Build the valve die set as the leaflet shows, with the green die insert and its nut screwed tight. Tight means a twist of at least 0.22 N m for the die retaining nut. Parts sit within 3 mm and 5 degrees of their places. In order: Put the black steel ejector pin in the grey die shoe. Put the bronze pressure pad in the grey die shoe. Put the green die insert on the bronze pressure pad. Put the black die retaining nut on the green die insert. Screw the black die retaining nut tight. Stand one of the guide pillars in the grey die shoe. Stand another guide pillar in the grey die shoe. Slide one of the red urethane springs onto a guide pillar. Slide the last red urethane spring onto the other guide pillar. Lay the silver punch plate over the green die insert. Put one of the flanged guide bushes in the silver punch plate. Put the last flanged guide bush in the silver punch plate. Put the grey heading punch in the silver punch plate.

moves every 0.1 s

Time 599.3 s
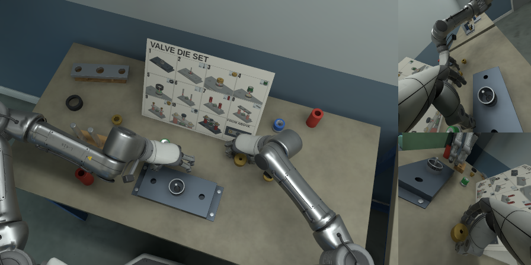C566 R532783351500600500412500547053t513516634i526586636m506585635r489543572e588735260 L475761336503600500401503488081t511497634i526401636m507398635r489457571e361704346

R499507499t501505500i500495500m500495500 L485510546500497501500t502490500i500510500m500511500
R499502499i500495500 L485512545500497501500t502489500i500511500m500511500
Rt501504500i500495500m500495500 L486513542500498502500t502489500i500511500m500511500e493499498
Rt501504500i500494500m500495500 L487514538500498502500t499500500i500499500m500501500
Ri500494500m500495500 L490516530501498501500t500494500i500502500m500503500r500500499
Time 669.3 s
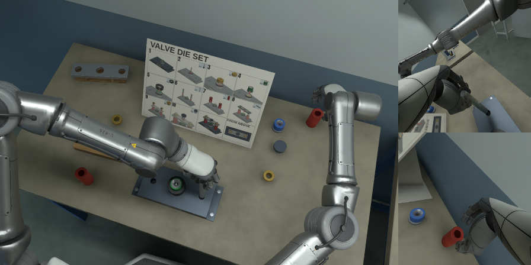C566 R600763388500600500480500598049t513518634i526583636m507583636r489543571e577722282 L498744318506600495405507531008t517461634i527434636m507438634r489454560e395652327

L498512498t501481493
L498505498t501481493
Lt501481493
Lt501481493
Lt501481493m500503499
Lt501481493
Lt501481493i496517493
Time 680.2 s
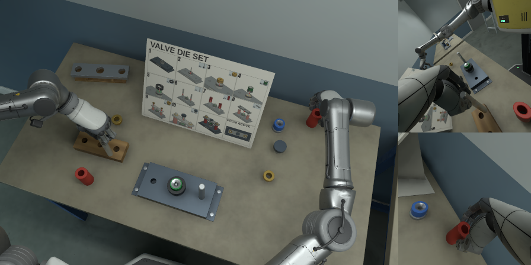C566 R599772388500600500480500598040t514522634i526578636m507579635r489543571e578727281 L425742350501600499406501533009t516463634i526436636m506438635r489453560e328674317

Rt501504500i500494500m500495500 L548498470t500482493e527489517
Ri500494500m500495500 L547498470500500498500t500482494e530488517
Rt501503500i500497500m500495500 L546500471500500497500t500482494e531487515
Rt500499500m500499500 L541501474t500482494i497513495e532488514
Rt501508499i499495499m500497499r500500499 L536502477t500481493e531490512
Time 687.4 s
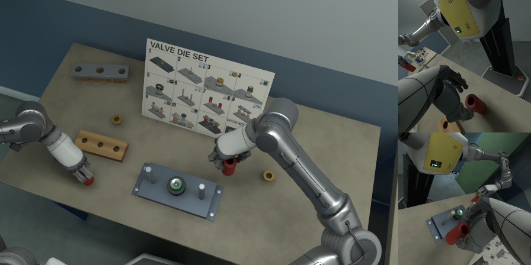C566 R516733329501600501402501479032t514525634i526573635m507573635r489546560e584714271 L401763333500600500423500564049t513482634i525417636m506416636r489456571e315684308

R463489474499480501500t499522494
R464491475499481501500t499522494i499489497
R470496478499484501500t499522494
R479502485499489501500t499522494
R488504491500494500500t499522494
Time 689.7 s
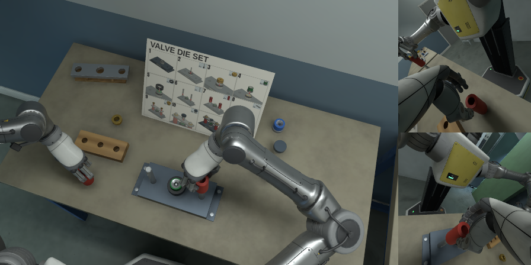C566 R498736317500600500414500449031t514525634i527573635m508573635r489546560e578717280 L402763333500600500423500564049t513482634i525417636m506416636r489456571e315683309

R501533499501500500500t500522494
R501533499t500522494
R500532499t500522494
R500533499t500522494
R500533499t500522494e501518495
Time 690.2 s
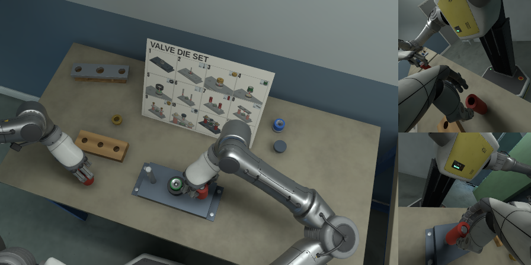C566 R498755317500600500414500449031t514525634i527573635m508573635r489546560e580729278 L402763333500600500423500564049t513482634i525417636m506416636r489456571e315683309

R500530498t500522494e500516496
R500520498t500522494e500512497
R500509499t500522494e500505499
R500502499t500522494
Rt500522494
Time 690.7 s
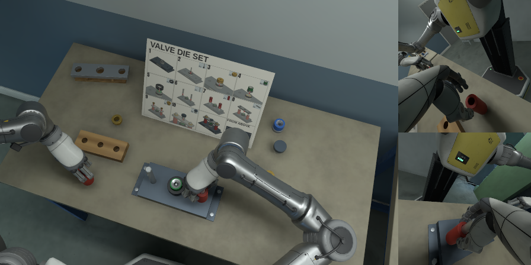C566 R498764317500600501414500449031t514525634i527573635m508573635r489546560e580733276 L402763333500600500423500564049t513482634i525417636m506416636r489456571e315684309

Rt500522494
Rt500522494
Rt500517496i498492498m499493497
Rt500506499i499497499m500497499
Rt500499500i500501500m500501500
hold
Rt500499500i500501500m500501500
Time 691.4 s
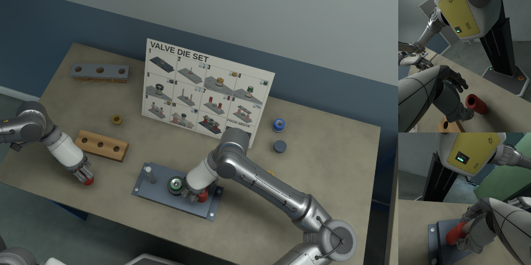C566 R498764317500600501414500449036t514523634i527575636m507575636r489546560e580733276 L402763333500600500423500564049t513482634i525417636m506416636r489456571e315684309

Ri500501500m500501500
Rt500498500i500503500m500503500
Rt499496500i500506500m500506500r500499503
Ri499505500m500505500r500499506
Rt500499500r500499507
R500497499r500499506 L500500499
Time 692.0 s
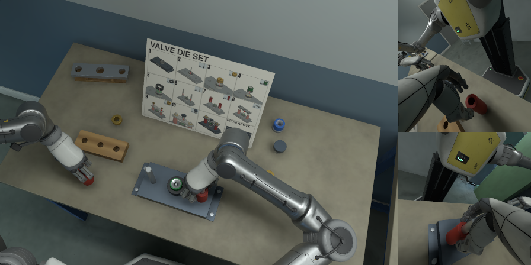C566 R498764317500600501414500449045t514520634i526581636m507581636r489545566e580733276 L402763333500600500423500564049t513482634i525417636m506416636r489456571e315684309

R500484499t500499500i500502500m499502500r500499505 L500509498
R500470499i500502500r500499504 L500518498501500500500
R500461498 L500520498
R503459499499501500500 L500517499t501496500i500503500m500502500e504503507
R514464503499505500500 L500509499t501493500i500506500m500505500
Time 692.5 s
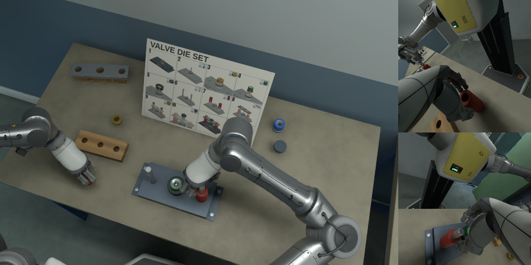C566 R499747317500600501413500450047t513519634i526583636m506583636r489544571e580725278 L401771333500600500423500564046t514480634i525418636m506417636r489456571e316686311

R528474508500509500500 Li500506500m500505500
R540493511500512500500 Lt501495500i500506500m500506500
R546512512500512500500 Lt501495500i500506500m500506500
R547523513500511500500 Lt500500499i500504500m500506500
R545526513500511500500 Li500501500m500502500
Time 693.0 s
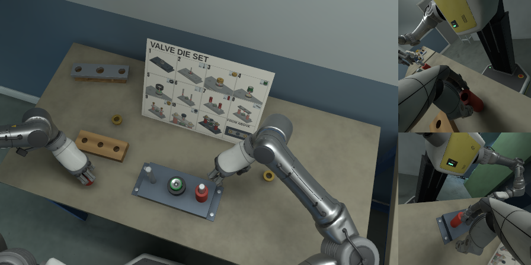C566 R521749324499600500405499470047t513519634i526583636m506583636r489544571e587723266 L402771333500600500423500564035t514476634i526425636m506425636r489456571e316686311

R543527513500510499500e508506481 Lt501490498i499505499m500503499r500500499
R543528512500510499500 Lt502481496i499508497m500506497r500500497
R542528512500510499500 Lt502475494i499512497m500509496
R541528511500509499500 Lt502477494r500500497
R538528511501509499500 L500493499t501481496i499511498m500508498r500500497
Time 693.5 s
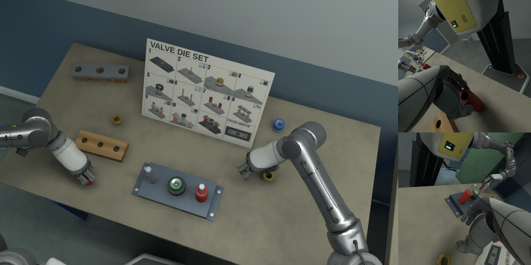C566 R544764331499600499401499488047t513519634i526583636m506583636r489544571e591727257 L402771333500600500423500564032t515473634i526425636m506425635r489456568e316686311

R535528510501508499500 L500487499t501485497i498509498m500506498r500500497
R527526507500506499500 L500485498t501485497r500499497
R518524505500504499500 L499486498t501484496i498510498r500499497
R509515503501502499500 L499491499t502481495i499511497m500508497r500499497
R502505500501501499500 Lt502479494i499512497m500509497r500499497
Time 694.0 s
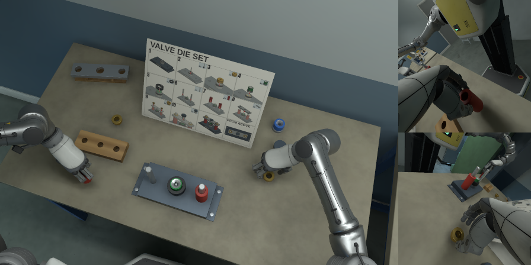C566 R555776335499600499400499496047t513519634i526583636m506583636r489544571e591733254 L402765333500600501423500564032t515474634i526425636m506425635r489455563e315684309

Lt502478494
Lt502478494i498512497r500499498
Lt502478494r500499499
Lt502478494
R500500500 Lt502478494
R501500500 Lt502478494
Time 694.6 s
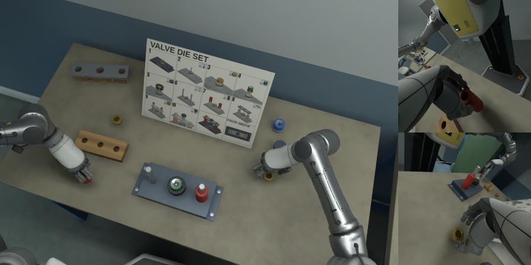C566 R555776335500600500400500496047t513519634i526583636m506583636r489544571e591733254 L402765333500600500423500564032t515473634i526425636m507425635r489454560e315684309

Lt502478494
Lt502478494
R499499499 Lt502478494
Lt502478494
L506492499500498499500t502478494
L517480498500495499500t502478494
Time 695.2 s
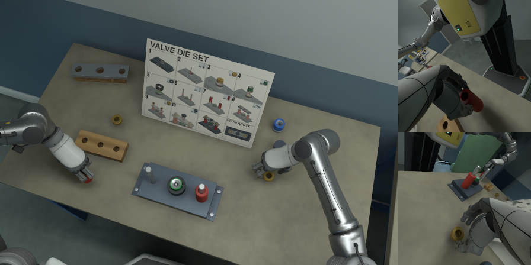C566 R555776335500600500400500496047t513519634i526583636m506583636r489544571e591733254 L404763333501600500421500562032t515473634i526425636m507425635r489454560e315684309

L529471497500491500500t502478494
L539468497499489500500t502478494e519483513
L545468497499488500500t502478494e524480516
L546469497499487500500t502478494e525480515
L546470497500487499500t502478494e527480514
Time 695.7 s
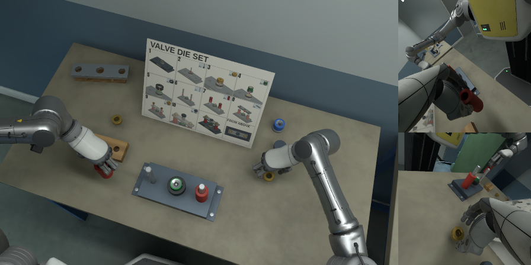C566 R556776335500600500400500496047t513519634i526583636m506583636r489544571e591733254 L426747332499600499410500543032t515473634i526425636m507425635r489454560e325675315

L546471497500487499500t502478494e529479513
L546471496500487499500t502478494e532477512
L547470496499488499500t502478494e535474509
L545472497500488499500t502478494e535474506
L541476497500488499500t502478494e534476504
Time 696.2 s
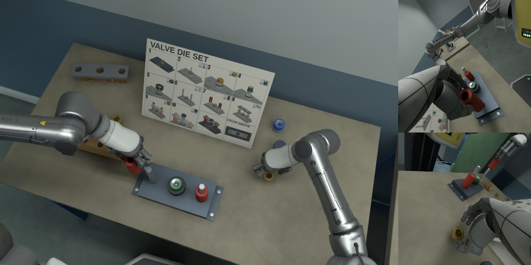C566 R556776335500600500400500496047t513519634i526583636m506583636r489544571e591733254 L451732331499600498402500522032t515473634i526425636m507425635r489454560e343661320

L531486497500491498500t502478494e528482503
L518499498500495498500t502478494
L508505499500497499500t502478494
Lt502478494
Lt502478494
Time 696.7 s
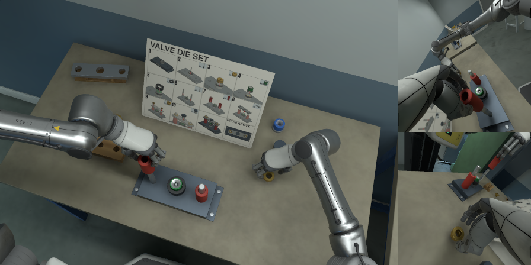C566 R556776335500600500400500496047t513519634i526583636m506583636r489544571e591733254 L459731331500600497401501514032t515473634i526425636m507425635r489454560e351655321

Lt502478494
L499500499t502478494
L498501499t502478494
L497502499t502478494
L497504499501500500500t502478494
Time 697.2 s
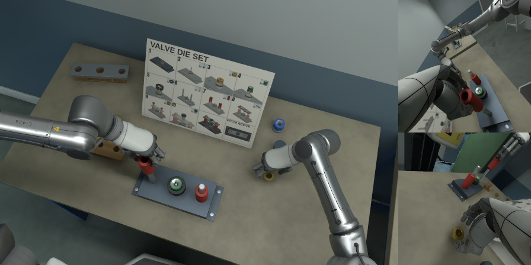C566 R556776335500600500400500496047t513519634i526583636m506583636r489544571e591733254 L459732331501600498401501514032t515473634i526425636m507425635r489454560e351656321

L497506499t502478494
L498513498t502478494
L499523499t502478494e508504507
L499531499t502478494e511504509
L499533499t502478494e513504509
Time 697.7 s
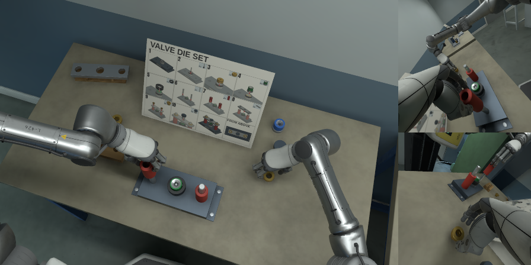C566 R556776335500600500400500496047t513519634i526583636m506583636r489544571e591733254 L458744330500600498401501514032t515473634i526425636m507425635r489454560e354657323

L498533499t502478494e515503509
L498533499t502478494e518501508
L499533499t502478494e524497507
L500533498500500499500t502478494e539487502
L499526498t502478494e546478495
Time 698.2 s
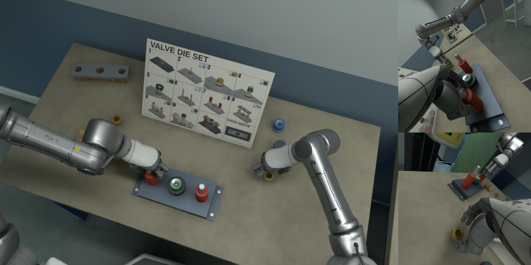C566 R555776335500600500400500496047t513519634i526583636m506583636r489544571e591733254 L458762330501600497401501514032t515473634i526425636m507425635r489454560e367654326

L498514499t502478494e534483493
L498505499501500500500t502478494e517493497
Lt502478494
Lt502478494
Lt502478494
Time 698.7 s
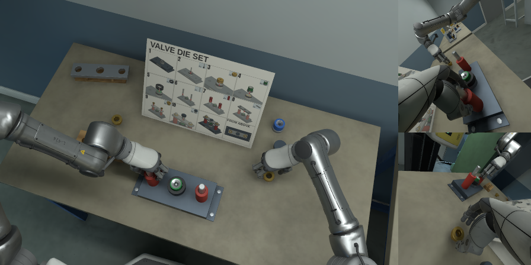C566 R555776335500600500400500496047t513519634i526583636m506583636r489544571e591733254 L458764331501600498401501514032t515473634i526425636m507425635r489454560e376648323

Lt502478494
Lt501489498i499506499m500504499
Lt500499500i500500501m500501500
Lt500501500i500499500m500499500
hold
Lt500500499i500499499m500499499
Lt500501500m500499500
Lt499504500i500495500m500495500
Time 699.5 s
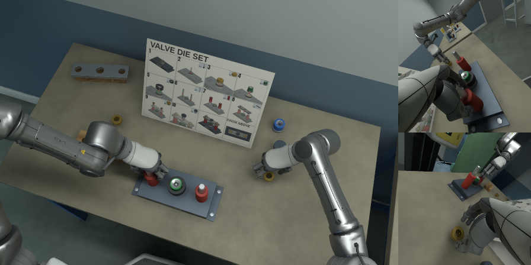C566 R556776335500600500400500496047t513519634i526583636m506583636r489544571e591733254 L458764331501600498401501514036t514476634i526423636m507423635r489454560e376648323

Lm500496500
Lm500498500r500501502
Lt500501500i499500500r500501505
L500492497t500502500i499498500m500498501r500503507
L500477498t499504500i500496500m500495500r500502507
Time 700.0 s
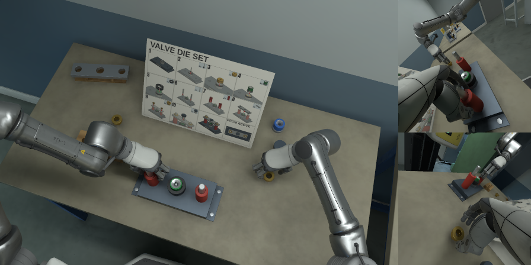C566 R556776335500600500400500496047t513519634i526583636m506583636r489544571e591733254 L458764331501600498401501515043t514479634i526419636m507420635r489455564e374649323

L498464500m500495500r500501505
L495456501r500500504
L493464507500495500500e476504493
L488481522500488500500t499504500i500496500m500496500e485496490
L483496536499483500500t499507500i500493500m500493500e490496491
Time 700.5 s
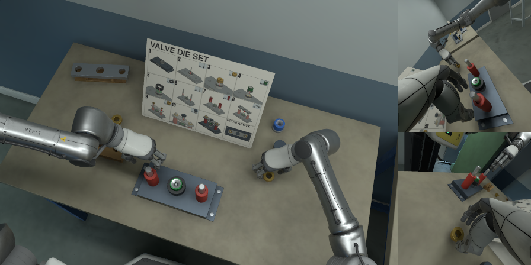C566 R555776335500600500400500496047t513519634i526583636m506583636r489544571e591733254 L456746334501600499400501509052t513483634i526415636m507415635r489457571e353656322

L478504542499481501500e493497494
L476507544500480501500e497496495
L475509544501481501500e496500499
L476510543501481500500e490512505
L476511544501480500500e483524510
